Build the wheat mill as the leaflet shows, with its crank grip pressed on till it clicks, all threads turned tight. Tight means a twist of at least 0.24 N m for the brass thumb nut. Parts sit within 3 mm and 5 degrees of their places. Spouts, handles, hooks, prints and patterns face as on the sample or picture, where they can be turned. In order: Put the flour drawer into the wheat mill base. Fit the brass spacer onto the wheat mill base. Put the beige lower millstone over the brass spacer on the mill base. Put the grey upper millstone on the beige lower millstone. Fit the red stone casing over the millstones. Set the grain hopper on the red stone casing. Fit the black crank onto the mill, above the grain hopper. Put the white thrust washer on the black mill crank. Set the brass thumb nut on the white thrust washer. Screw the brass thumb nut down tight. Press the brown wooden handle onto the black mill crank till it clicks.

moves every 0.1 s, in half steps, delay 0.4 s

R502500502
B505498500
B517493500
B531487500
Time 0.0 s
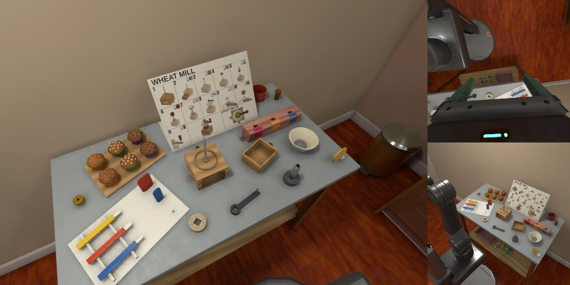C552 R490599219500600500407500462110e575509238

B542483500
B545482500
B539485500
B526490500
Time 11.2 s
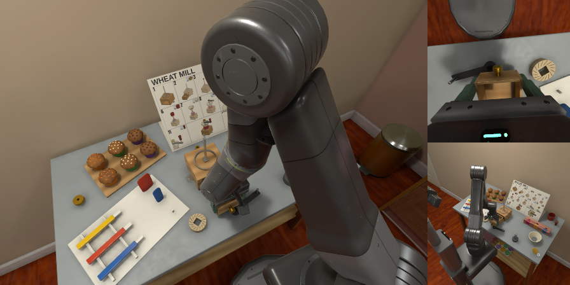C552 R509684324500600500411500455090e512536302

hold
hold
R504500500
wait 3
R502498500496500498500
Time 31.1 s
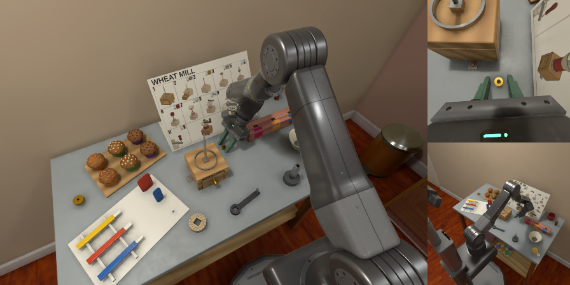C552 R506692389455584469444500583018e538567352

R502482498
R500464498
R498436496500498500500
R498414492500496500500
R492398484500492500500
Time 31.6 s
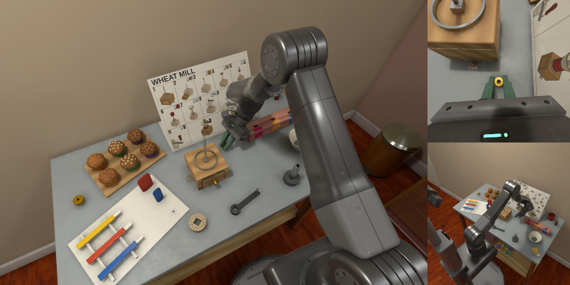C552 R506691389455584469444500583017e538566352

R486396474500488500500
R479398462500484500500
R473402454500482500500
R469408448500480500500
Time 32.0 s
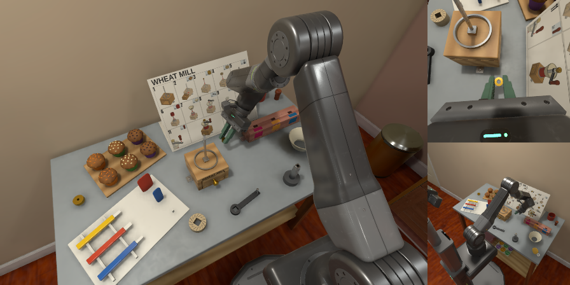C552 R505673387456584468441500581017e540554344

R465412444498480500500
R463412440498480500500
R465416438500482500500
R465430440500486500500
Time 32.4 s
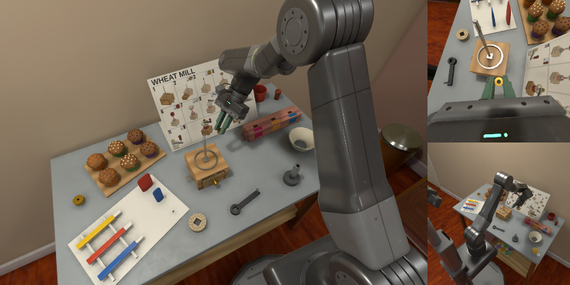C552 R500652378461584463431500573017e539540331

R467450446498490500500
R480484466
R494512486
R500518496500500502500
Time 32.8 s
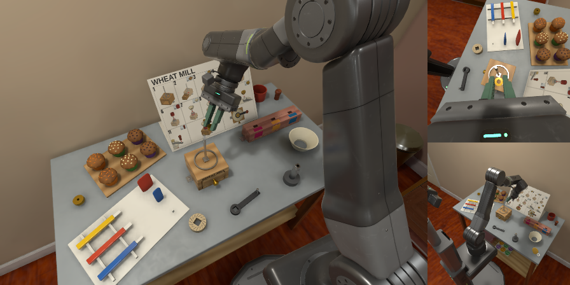C552 R491633364467584458422500562017e537531318

R502512498
hold
hold
hold
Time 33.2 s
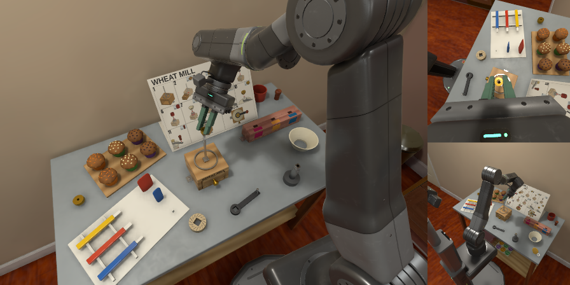C552 R489635361467584457421500561017e536530316

R502504500
R502512500
R502516498
R502518498
R502534498
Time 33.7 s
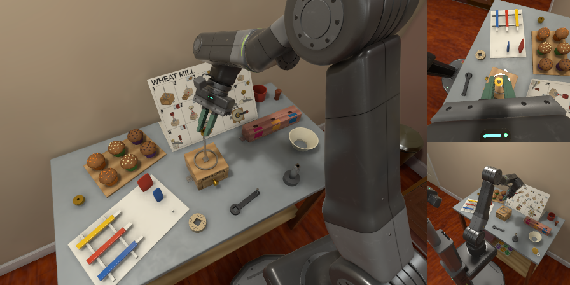C552 R489636361467584457421500561017e536530316

R502552498
R502564498
R502568498
R502570498
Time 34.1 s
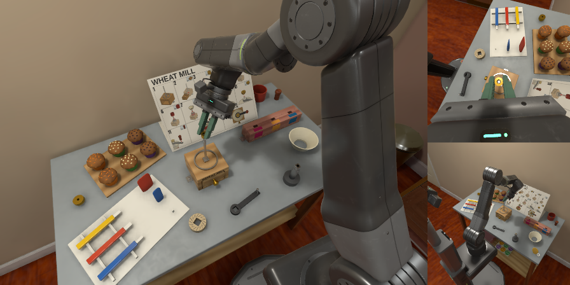C552 R489643361467584457421500561017e535532318

R502570498
R502566500
R502560500
R502542498
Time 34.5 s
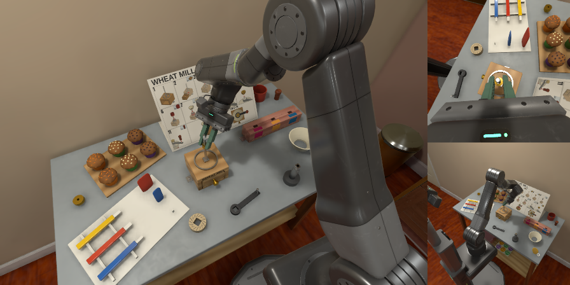C552 R489656361467584457421500561017e531539325

R502522498502500500516
R502508498
hold
hold
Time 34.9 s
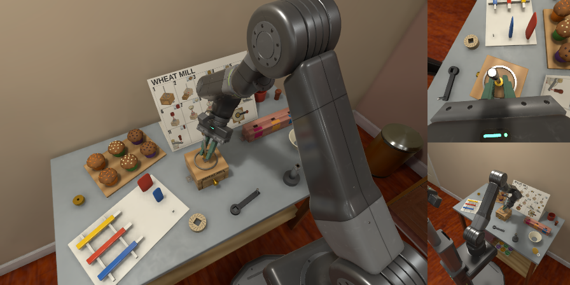C552 R489670361466584457421500561017e527546331

hold
hold
R506486506
R512468512
